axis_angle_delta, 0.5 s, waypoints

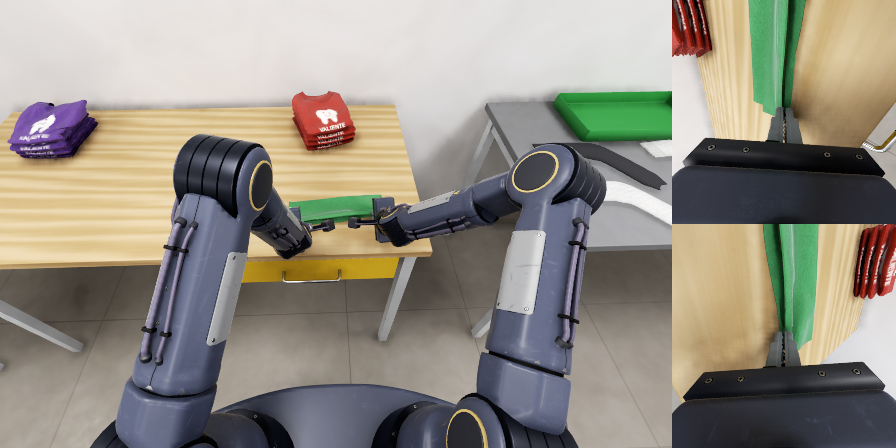R 633 -138 840, 72 8 -69, 69 8 72, 2. L 607 94 839, 71 8 -70, -69 -8 -72, 2. Base. Head -2 52. Camera 49 -3 1556, 61 -2 -79, -4 -100 0

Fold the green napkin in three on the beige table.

right position: -0.1 0.0 0.0; gripper: 1.6
left position: -0.1 0.1 0.0; rotation: 0.02 -1.00 0.01 0.4; gripper: 1.6
base: 0.0 0.0 0.0
